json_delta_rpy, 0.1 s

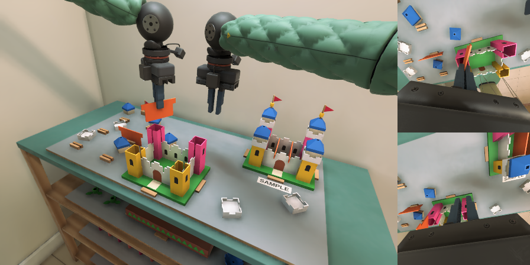R 790 72 193, 0 0 -100, 1 -100 0, 13. L 708 215 205, 0 1 -100, -45 -89 -1, 2. Base. Camera 259 -134 441, 78 37 -51, 46 -89 5

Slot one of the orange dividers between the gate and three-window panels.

{"left": {"position": {"x": -13.9, "y": -20.4, "z": -4.0}, "rotation": {"roll": 0.1, "pitch": -0.1, "yaw": 6.4}, "grip": 0.00}}
